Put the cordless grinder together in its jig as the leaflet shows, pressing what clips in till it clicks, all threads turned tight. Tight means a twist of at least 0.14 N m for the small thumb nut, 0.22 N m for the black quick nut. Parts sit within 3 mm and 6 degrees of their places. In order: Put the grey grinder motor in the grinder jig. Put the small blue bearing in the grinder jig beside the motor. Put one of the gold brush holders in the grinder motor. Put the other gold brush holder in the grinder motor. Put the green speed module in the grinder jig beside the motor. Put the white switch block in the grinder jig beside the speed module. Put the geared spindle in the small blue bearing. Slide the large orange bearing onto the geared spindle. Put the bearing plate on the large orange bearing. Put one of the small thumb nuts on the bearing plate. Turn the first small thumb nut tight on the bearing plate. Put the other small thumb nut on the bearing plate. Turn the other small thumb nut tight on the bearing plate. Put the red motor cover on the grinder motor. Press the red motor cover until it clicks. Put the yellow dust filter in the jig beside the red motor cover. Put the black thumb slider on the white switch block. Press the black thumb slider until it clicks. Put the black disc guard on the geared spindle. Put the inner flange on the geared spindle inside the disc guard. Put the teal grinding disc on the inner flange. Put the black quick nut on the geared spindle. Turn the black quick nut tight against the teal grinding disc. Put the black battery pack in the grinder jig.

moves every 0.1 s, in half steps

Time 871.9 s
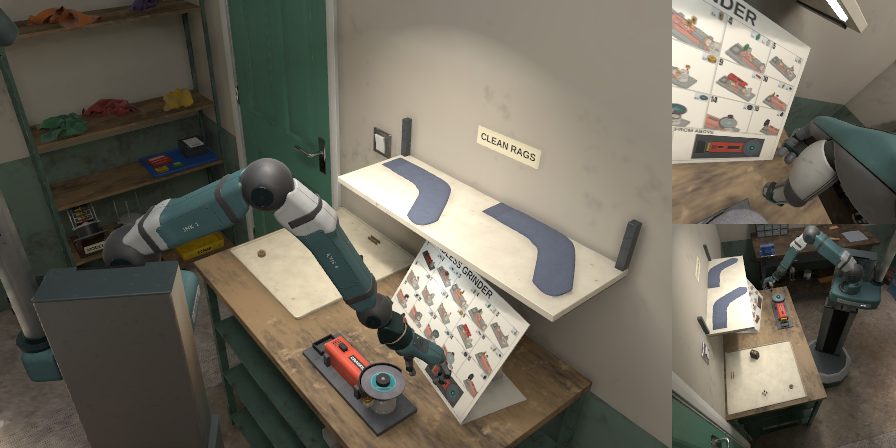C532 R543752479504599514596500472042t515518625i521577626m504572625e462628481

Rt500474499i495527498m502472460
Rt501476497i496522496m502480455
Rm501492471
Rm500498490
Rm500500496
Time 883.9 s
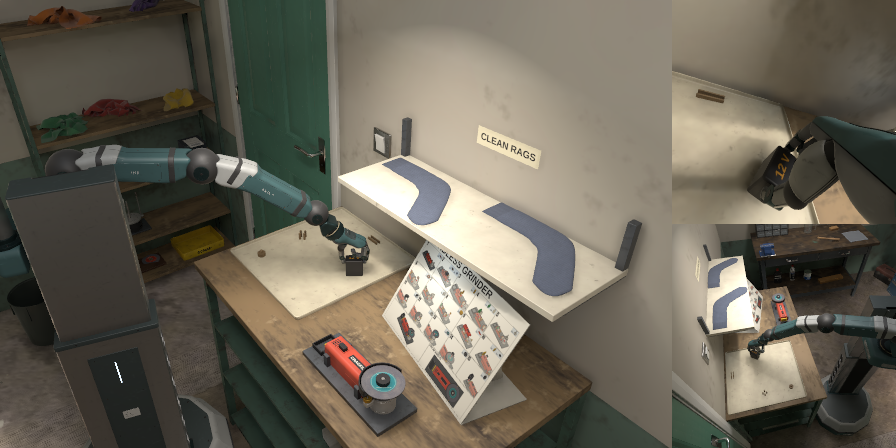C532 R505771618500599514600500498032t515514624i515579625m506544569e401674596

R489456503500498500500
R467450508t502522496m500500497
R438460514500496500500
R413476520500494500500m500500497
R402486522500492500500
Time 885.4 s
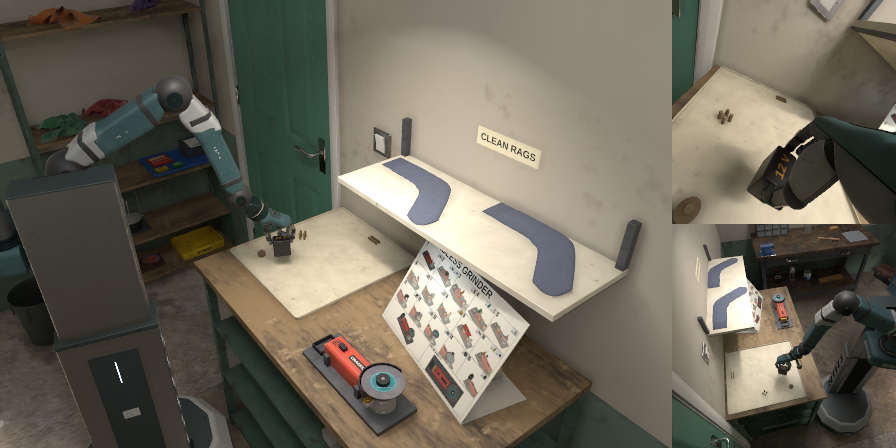C532 R444760632498599514599500515033t515514624i515579625m506545563e387627607

R481498507
hold
hold
hold
B500500504
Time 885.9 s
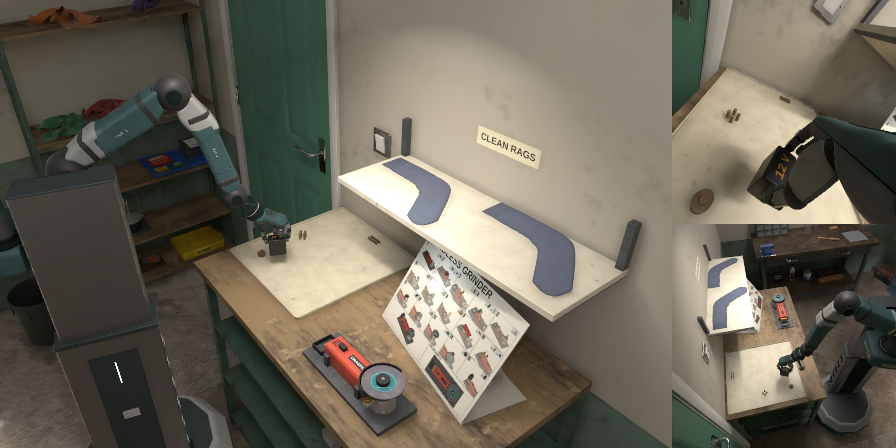C532 R442760633498599514599500516033t515514624i515579625m506545563e386626607

B500500518
R497498501 B500500538
B500500555
R497498501 B500500563
B500500563
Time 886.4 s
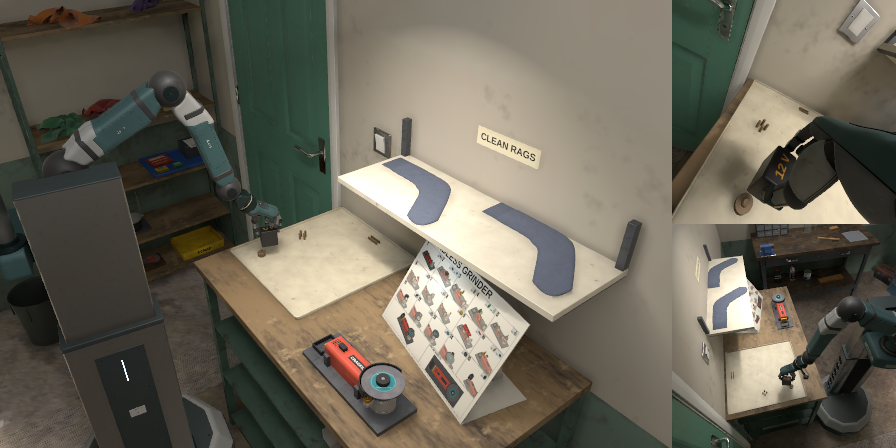C532 R432760649496599513596500529033t515514624i515579625m506545563e380626616

R500498500 B500500554
B500500538
B500500518
R501498498 B497500504
B491500498
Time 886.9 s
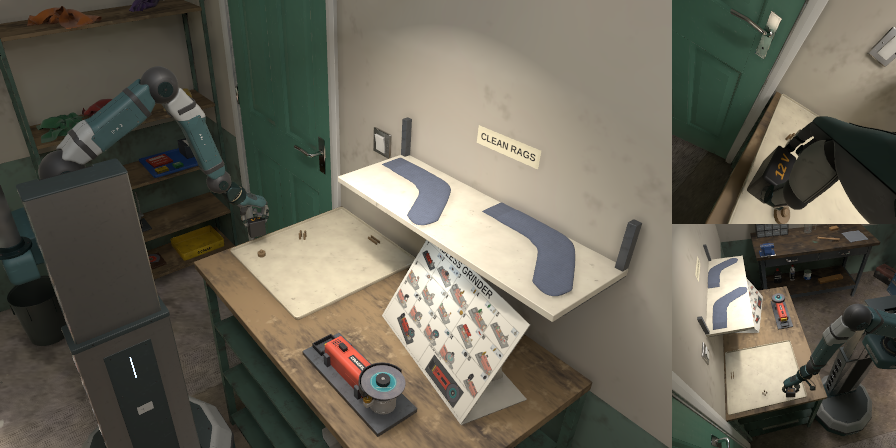C532 R422760661494599513591500540033t515514624i515579625m506545563e374626622

B484500499
B477500499
R501498498 B469500499
B462500499
B456500500
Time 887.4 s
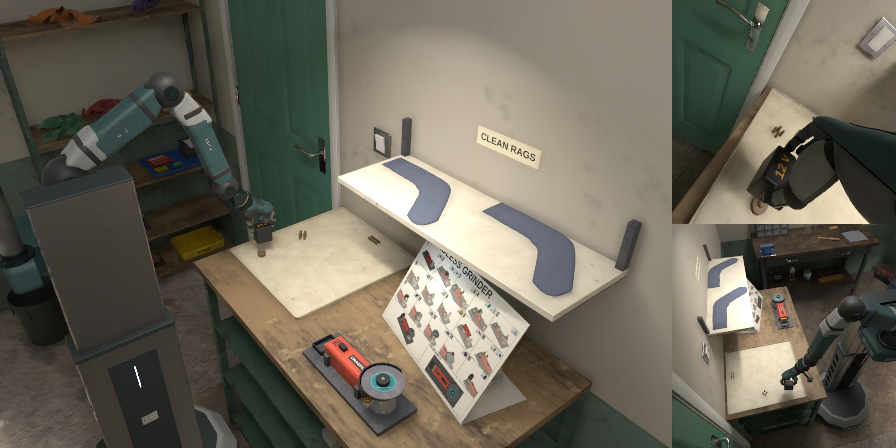C532 R429760650494599513592500540033t515514624i515579625m506545563e382626611

B451500500
B445500500
B440500499
B436500499
B432500499
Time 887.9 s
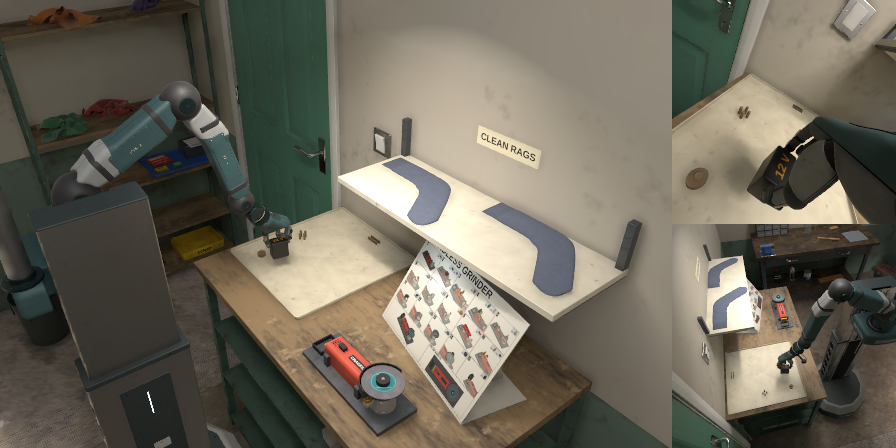C532 R446760627494599513592500540033t515514624i515579625m506545563e398626587

B429500499
B426500499
B424500499
B422500500
B422500499
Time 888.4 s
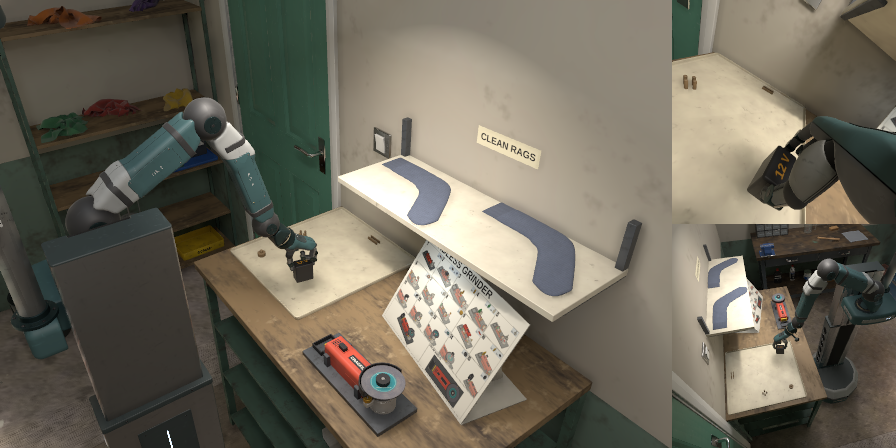C532 R467760595494599513592500540033t515514624i515579625m506545563e420626556

B422500499
B424500499
B425500499
B428500499
B430500499
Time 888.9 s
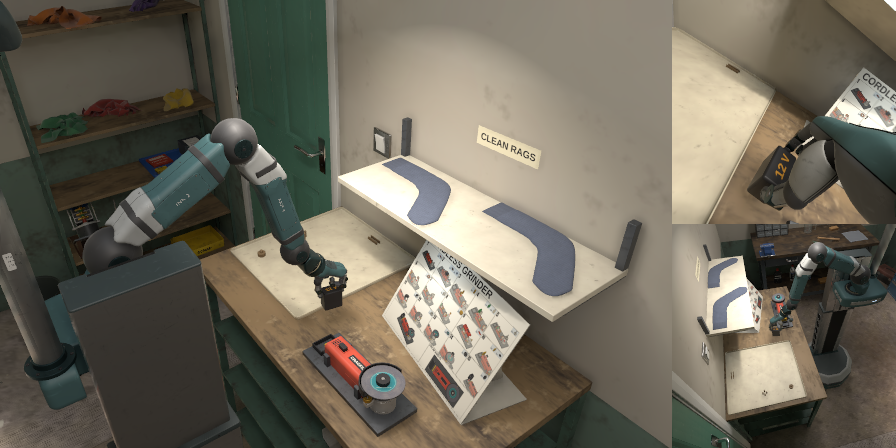C532 R489760563494599513592500539033t515514624i515579625m506545563e442626524

B434500500
B438500500
B443500500
B449500499
B455500499
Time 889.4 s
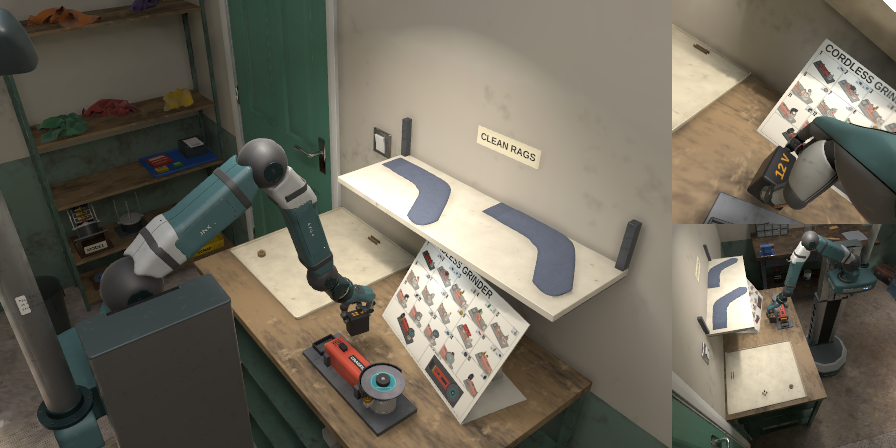C532 R507760537494599513592500539033t515514624i515579625m506545563e459626498

B460500499
B466500500
B473500500
B480500500
B488500500
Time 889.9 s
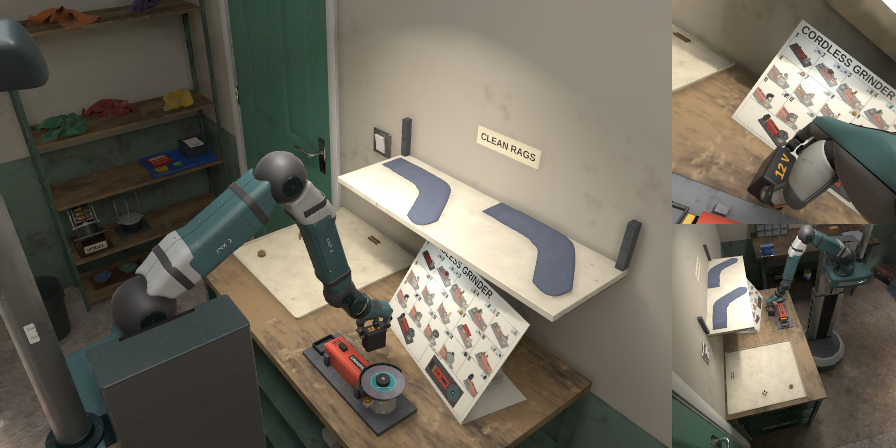C532 R516760523494599513592500539033t515514624i515579625m506545563e468626485

Rt500522496
hold
hold
R500490500
R499480497
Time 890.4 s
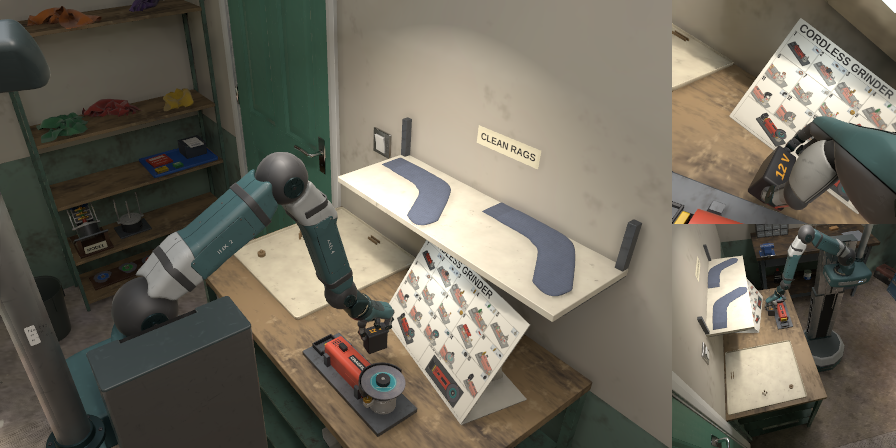C532 R517760523494599513592500539033t514514624i515579625m506545563e469626484

R493462500
R482450506500498500500
R454458514500492500500
R424476522500486500500
R399492528500482500500t503522496
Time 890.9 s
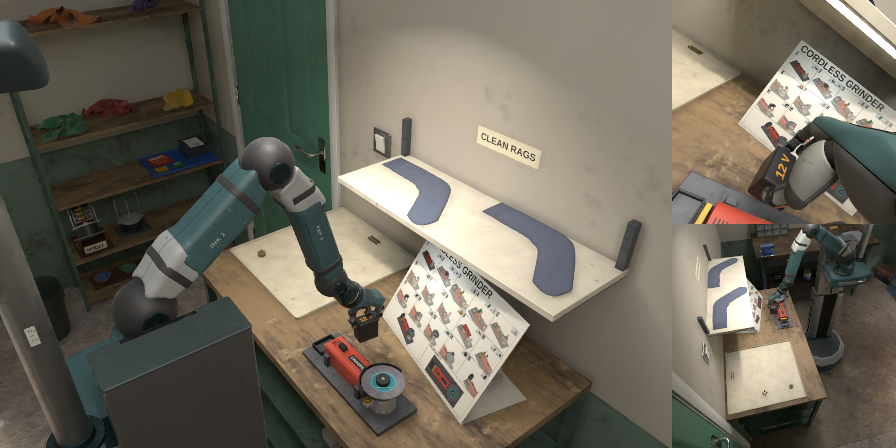C532 R508751525494599513590500544033t514514624i515579625m506545563e462617484

R391498532500480500500
R394502532502480501500
R408506528502482501500
R436520520502488501500
R465536511500494500500
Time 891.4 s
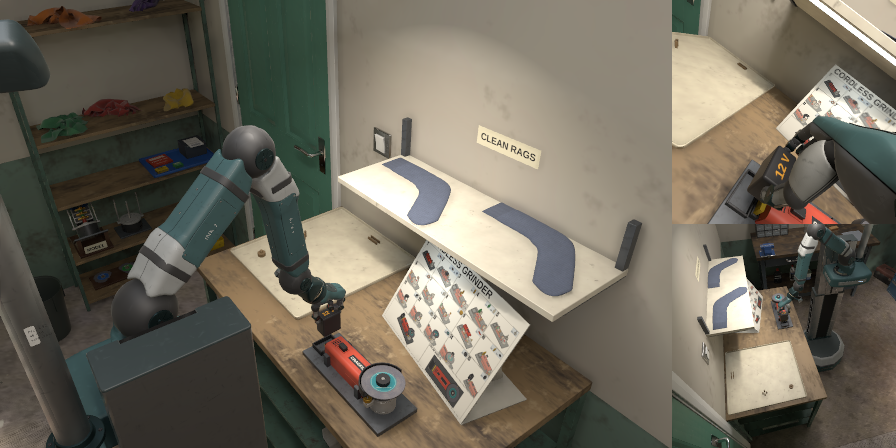C532 R485753532492599512582499557033t515514624i515579625m506545563e454616491

R487544506
R496546502
R499536502500500500500
R498522499
R500508500
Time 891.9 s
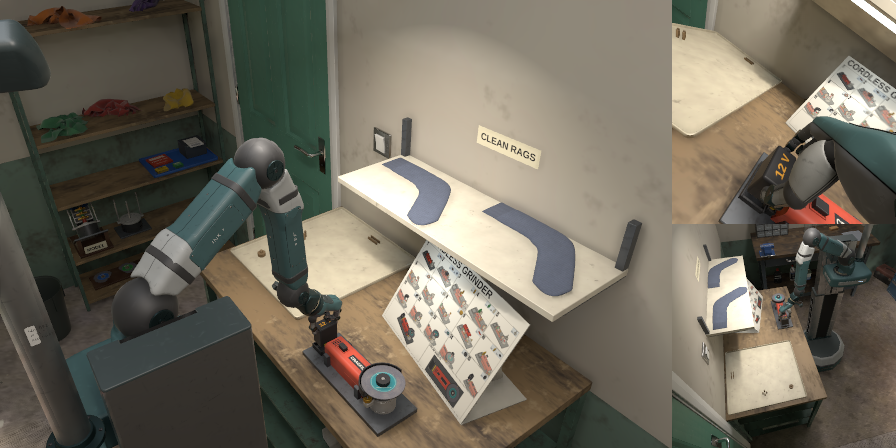C532 R484763532492599512581499558033t515514624i515579625m506545563e457624496

hold
hold
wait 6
R500500500
R501502498
R501502498499502502500
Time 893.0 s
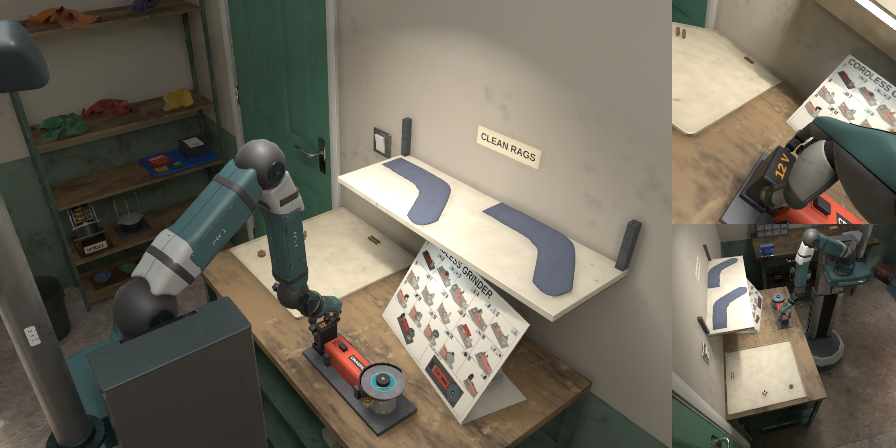C532 R484763532492599512581499558033t515514624i515579625m506545563e458625496

R501502498
hold
R499502497
R498506499
R500508500
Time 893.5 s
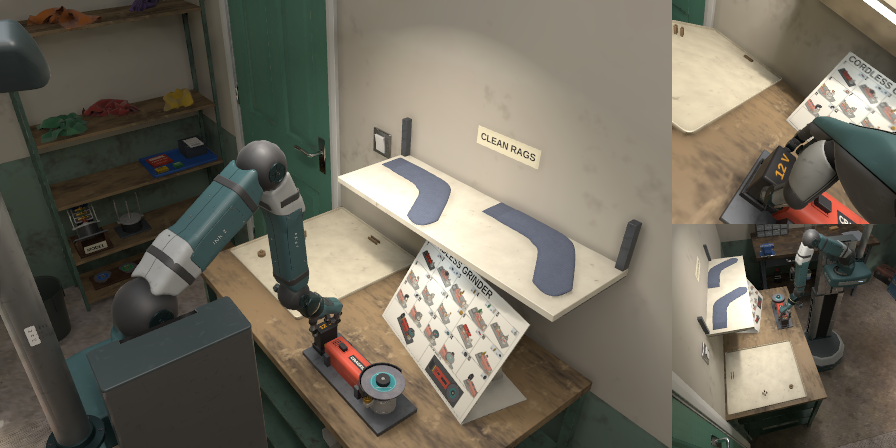C532 R484764532491599512582500557033t515514624i515579625m506545563e458626496

R500506500
R500504500
hold
hold
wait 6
R500502500t502526495i503474495
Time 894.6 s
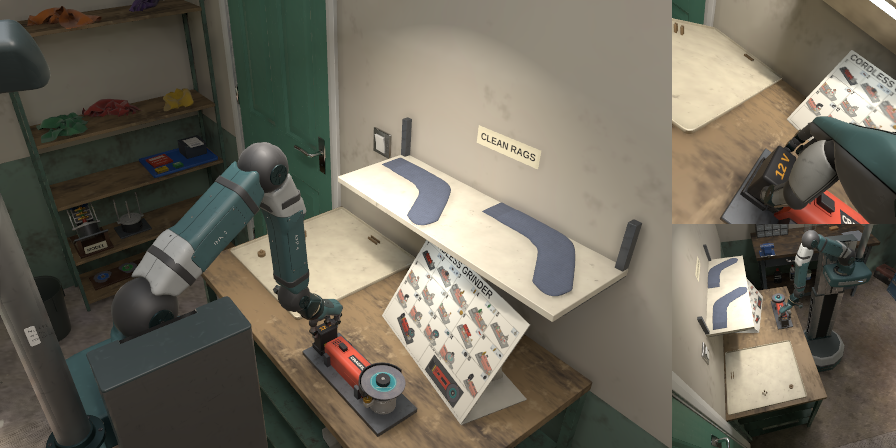C532 R484766532491599512582500557033t515514624i515579625m506545563e458627497

R500504500501500498500t503532492i504468492
R498508499504500498500t503533492i504467491
R498512499t503533491
R500514500501500498500
R502512501
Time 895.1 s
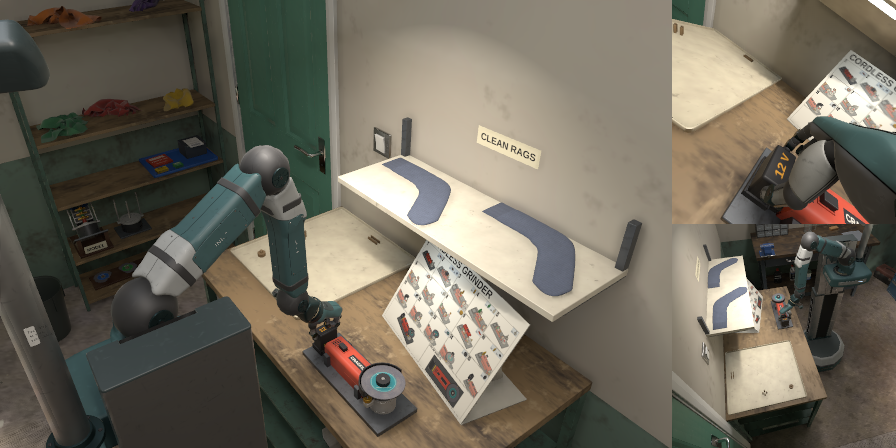C532 R484767532493599514582498557032t515514624i517579625m506545563e459629498

R500510500
R500512500
R500518500
R500522500500500500500
R500528500
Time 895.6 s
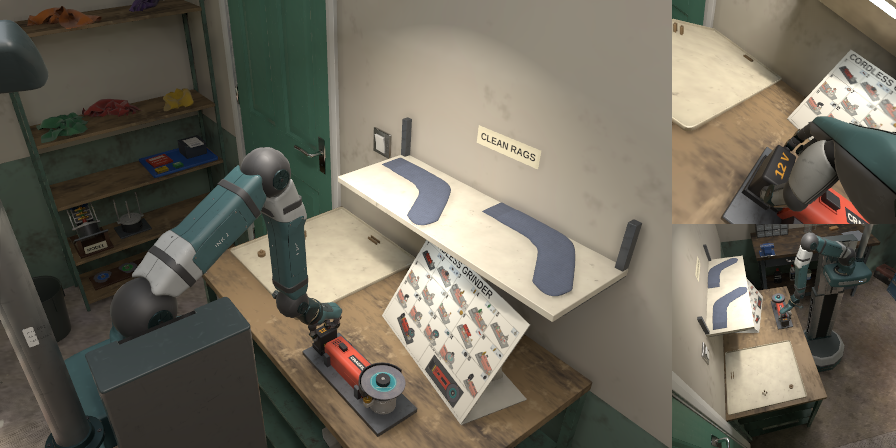C532 R484768532493599514582497557032t516514624i517578625m506545563e460630498

R500530500
R498526499
R498528499
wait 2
R498522499
R498518499
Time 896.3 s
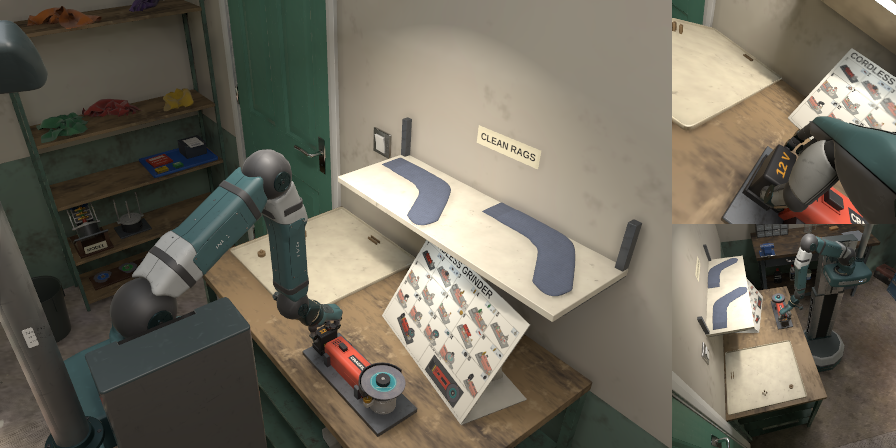C532 R484769532493599515582497557032t516514624i517578625m506545563e460631498

R498510499
R498500499
R498496499
R498494499
hold
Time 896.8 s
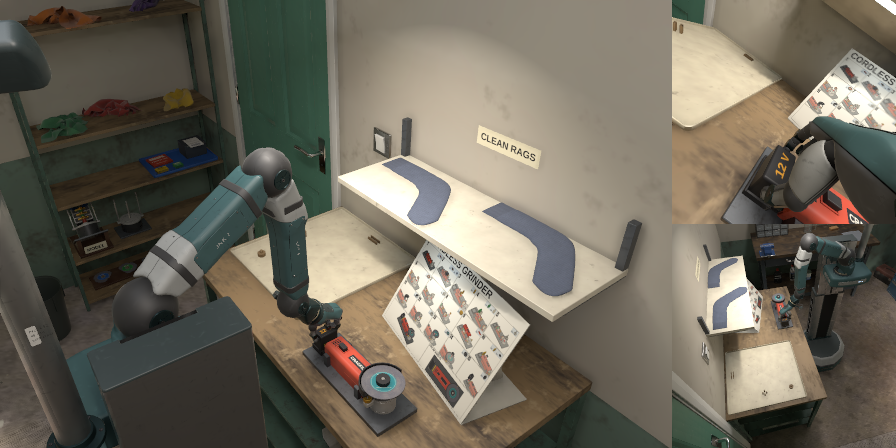C532 R484769532493599514582498557032t515514624i517579625m506545563e460630498

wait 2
R498498499
hold
R498500499t501525495i501475494
Rt500509499i500491499
Rt500499500i500501500
Rt500497500i501503500
R500500500t500495500i500504500
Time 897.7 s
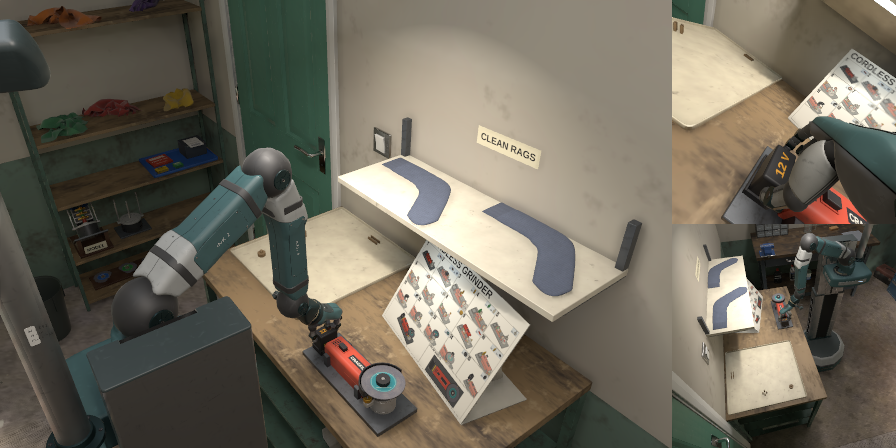C532 R484769532493599514582498557036t515512624i517581625m506545563e460630498

Rt500492500i499506500m500499505
Rt500495500i499506500m500498507
Rt500499500i499501500m500498508
Rm500500506
R500498500m500501504
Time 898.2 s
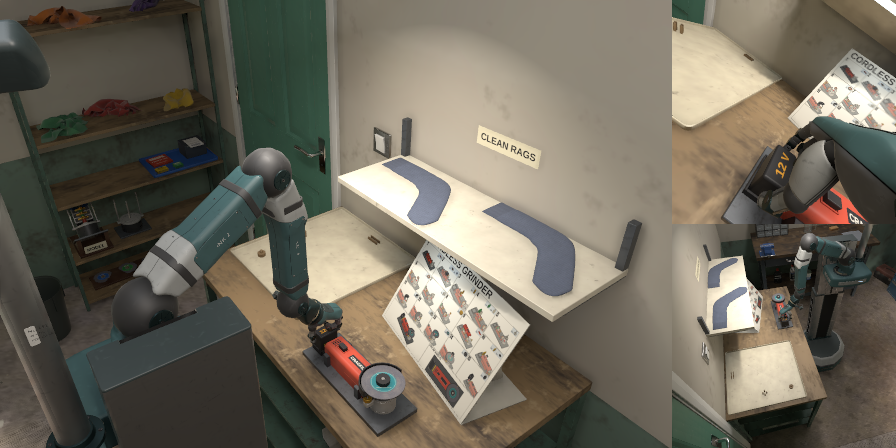C532 R484769532493599514582498557042t515508624i515586625m506543572e460630498

R500494500
R500488500m500500502
R500484500m500500501
R500484500
R500490500
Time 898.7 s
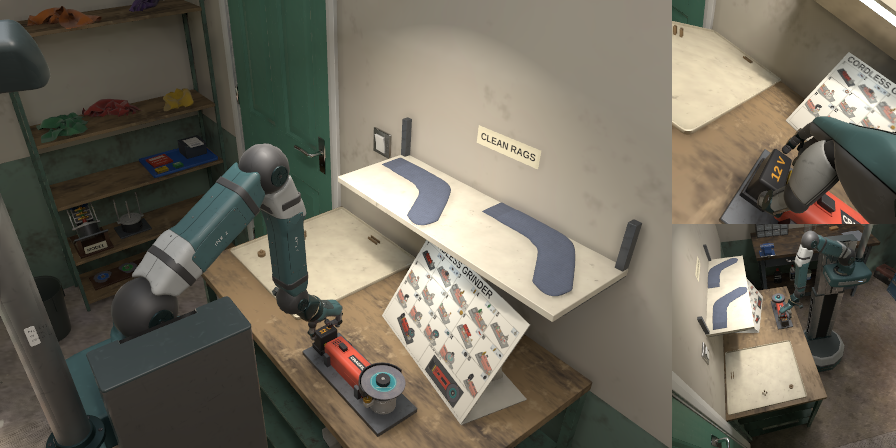C532 R484766532493599514582498557042t515508624i515585625m506543574e459628497

hold
hold
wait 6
R498494499
R498484499
R500462500
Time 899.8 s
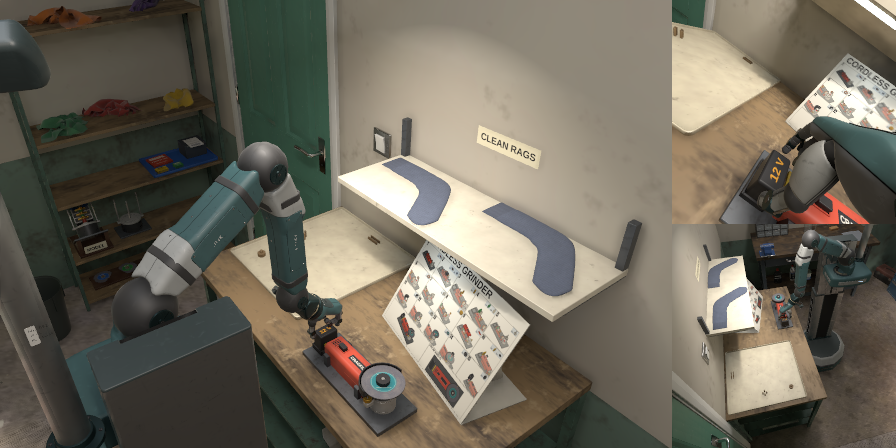C532 R484764532493599514582498557042t515508624i515585625m506543574e458626496

R500442500t500494501i500506500
R500422500t500483500i500517499
R500408500t500481499i500519498
R500400500
R500398500
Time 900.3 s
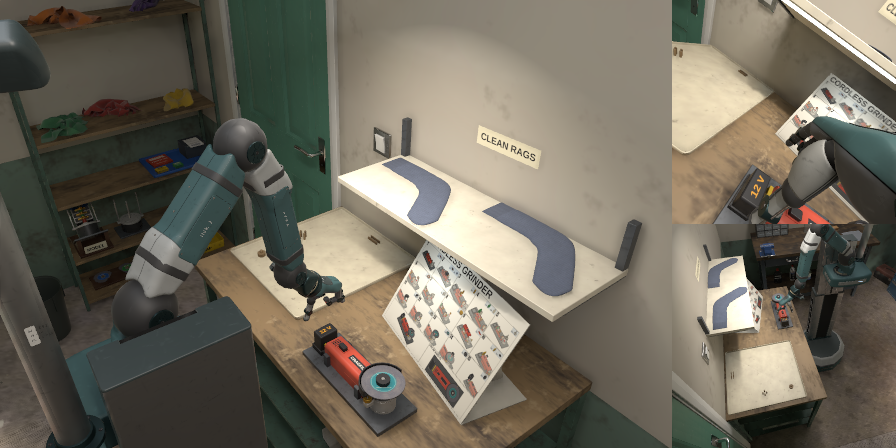C532 R484744532493599514582498557070t515489623i515604624m506543574e449609487

R500408500
R499422502
R499448502
R499472502
R500490500
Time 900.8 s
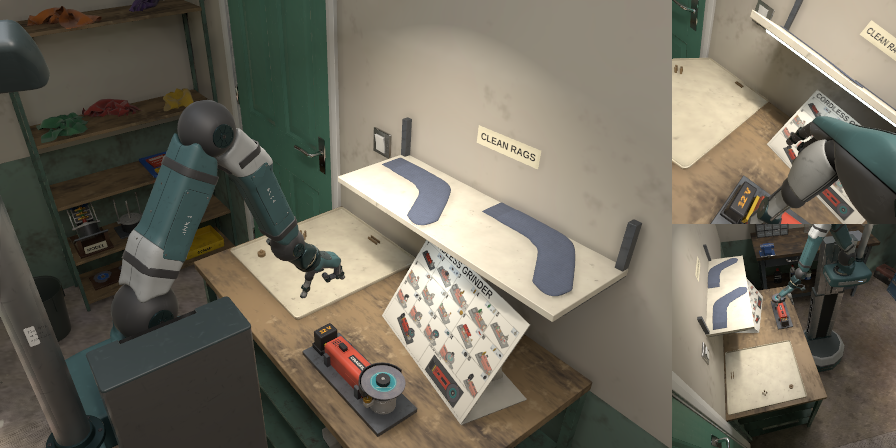C532 R484727532493599514582498557071t515488623i515605624m506543574e439597476

hold
R500500500
hold
hold
hold
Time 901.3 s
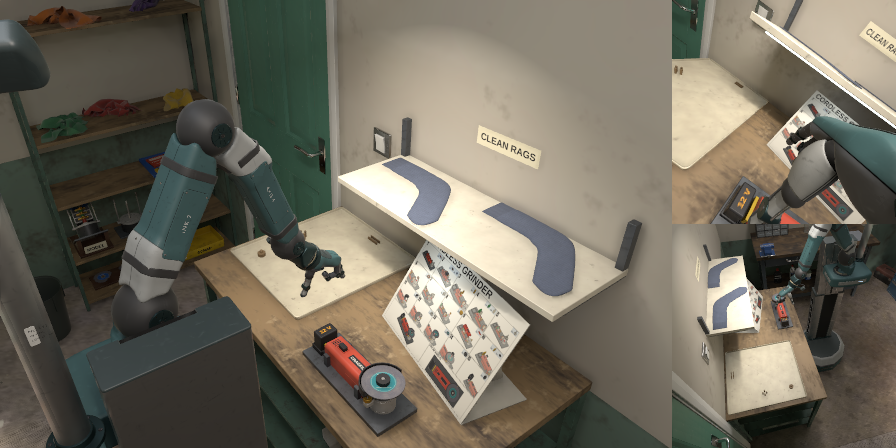C532 R484727532493599514582498557071t515488623i515605624m506543574e439597476

hold
hold
hold
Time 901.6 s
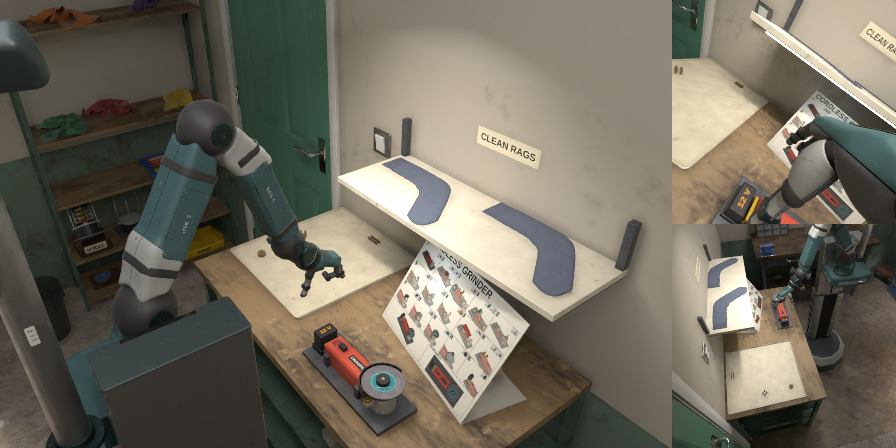C532 R484727532493599514582498557071t515488623i515605624m506543574e439597476

hold
hold
hold
hold
hold
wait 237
done
